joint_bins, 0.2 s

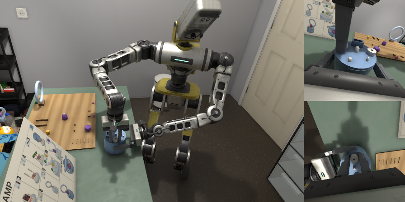R joints 79 38 -81 79 -99 90 -168, 526 -218 90, 1 0 -100, 48 -88 1, 28. L joints 51 1 -83 66 19 -1 -147, 491 -230 49, 40 -89 -20, -91 -41 -1, 103. Torso joints 350. Base. Camera 1208 40 798, -82 -13 -56, -22 97 9

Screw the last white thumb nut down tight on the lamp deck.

128 128 128 128 128 128 128 42 128 128 128 128 128 128 128 221 128 128 128 128
